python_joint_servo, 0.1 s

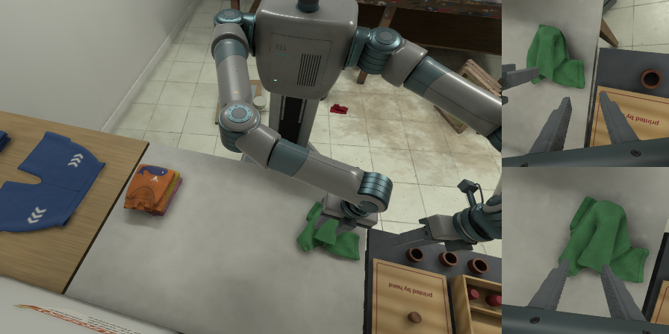R joints 91 -16 -91 62 -90 97 -102, 579 199 108, -1 -13 -99, 0 99 -13, 52. L joints 80 62 -66 95 -78 95 -131, 597 382 173, 0 -31 -95, -25 92 -30, 46. Torso joints 647. Base. Camera 882 56 875, -50 -15 -85, -25 97 -2
right.servo_j([1.592, -0.274, -1.587, 1.088, -1.568, 1.688, -1.780])
right.gripper.move(0.052)
left.servo_j([1.397, 1.081, -1.157, 1.661, -1.367, 1.656, -2.284])
left.gripper.move(0.046)
torso.move(0.647)
base.move(0.000, 0.000, 0.000)

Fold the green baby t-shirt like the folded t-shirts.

right.servo_j([1.568, -0.341, -1.617, 0.976, -1.593, 1.670, -1.824])
left.servo_j([1.361, 1.090, -1.149, 1.621, -1.357, 1.630, -2.423])
left.gripper.move(0.043)
